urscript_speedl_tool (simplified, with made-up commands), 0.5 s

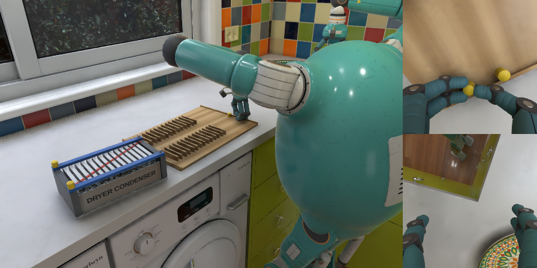R 517 324 1287, -1 100 0, -90 -1 43, 126, tips 0 -75 146, 12 74 147, -12 74 147. L 134 512 1153, 0 100 0, -29 0 96, 6, tips 0 13 128, 12 -10 130, -12 -10 130. Base. Camera 525, -1 45 89, 100 3 0

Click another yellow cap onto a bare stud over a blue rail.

right: speedl(in_tool([0.000, 0.000, 0.000, 0.00, 0.00, 0.00]), a=5)
right: rq_move(0)
right: set_thumb([0.000, 0.000, 0.000])
right: set_index([0.000, 0.000, 0.000])
right: set_middle([0.000, 0.000, 0.000])
left: speedl(in_tool([0.001, -0.001, -0.023, 0.00, 0.00, 0.00]), a=5)
left: rq_move(255)
left: set_thumb([0.000, 0.000, 0.000])
left: set_index([0.000, 0.002, -0.002])
left: set_middle([0.000, 0.000, 0.000])
set_base([0.000, 0.000, 0.000])
